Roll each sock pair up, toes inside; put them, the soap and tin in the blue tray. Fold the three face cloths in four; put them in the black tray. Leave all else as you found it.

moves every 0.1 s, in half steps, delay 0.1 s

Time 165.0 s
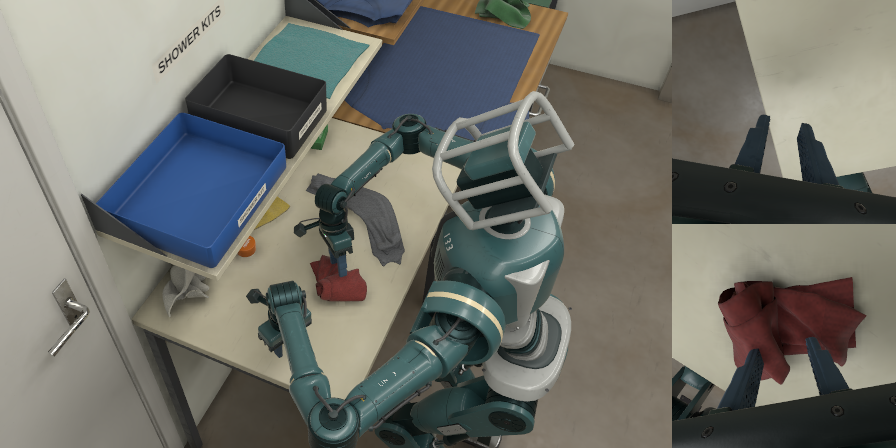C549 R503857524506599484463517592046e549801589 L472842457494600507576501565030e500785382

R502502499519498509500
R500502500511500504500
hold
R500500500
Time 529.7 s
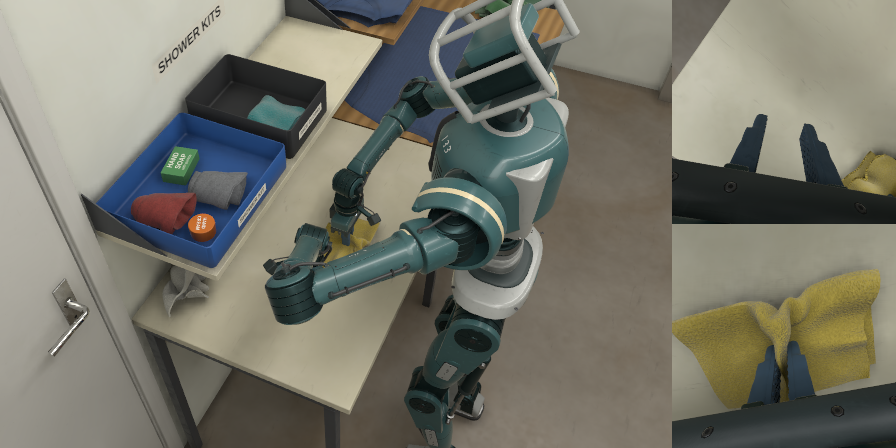C549 R509863553500600500458500409009e556785607 L479840489482598499494500600035e484747426

R506450499
R506450499501500502500
R505450497
R507450497501500502500
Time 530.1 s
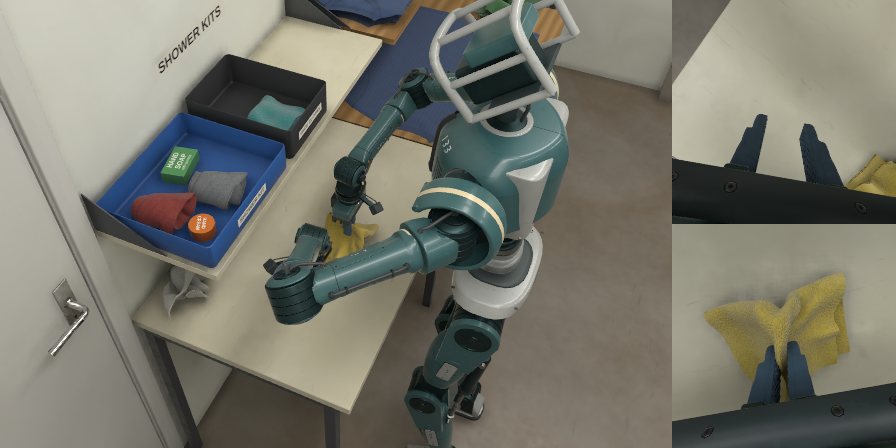C549 R510852553499600501458500409009e556781610 L479840489482598499494500600035e484747426

R507452497501500502500
R505452497501500502500
R505450497501500502500
R507450497502500504500
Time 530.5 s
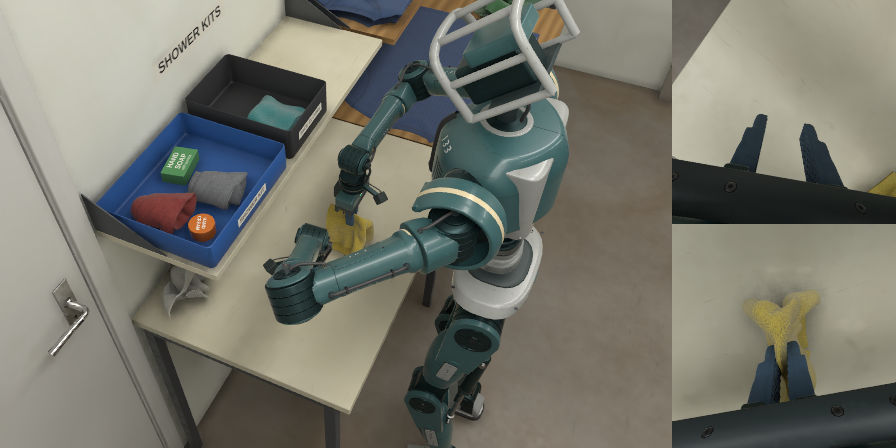C549 R511841552498600501458500409009e555777613 L479840489482598499494500600035e484747426

R507452497
R505462497
R504472498
R503486501503500501500
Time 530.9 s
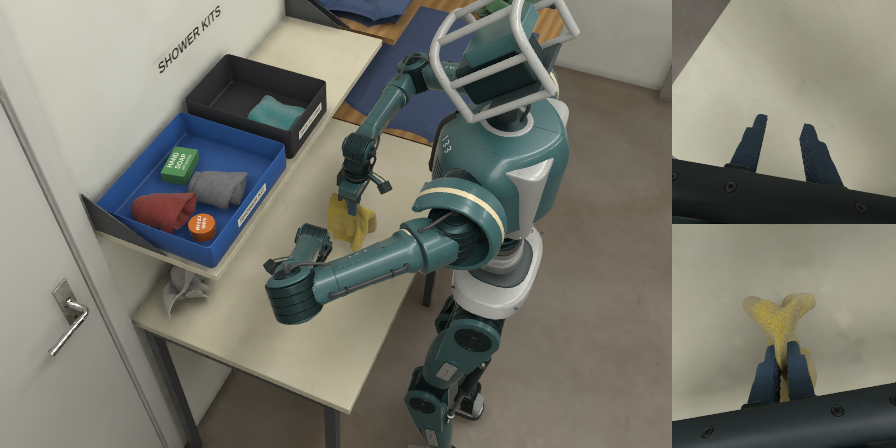C549 R513831551496600502458500409009e554772614 L479840489482598499494500600035e484747426

hold
hold
hold
hold
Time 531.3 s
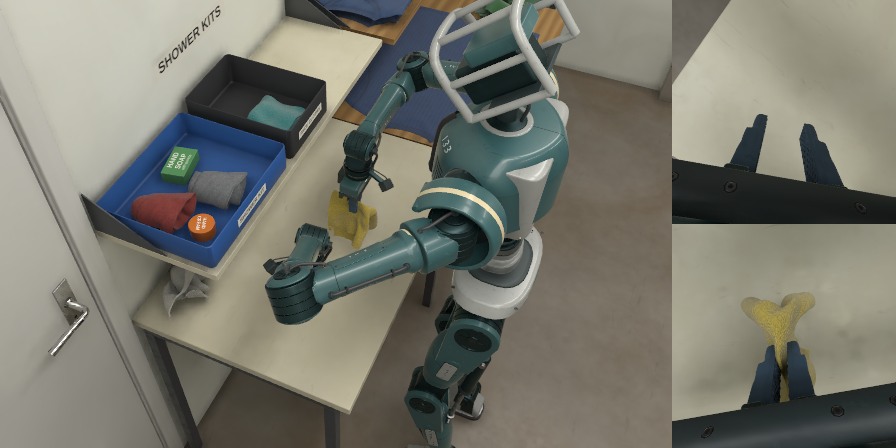C549 R513830551495600503458501409009e554772614 L479840489482598499494500600035e484747426

hold
hold
hold
hold
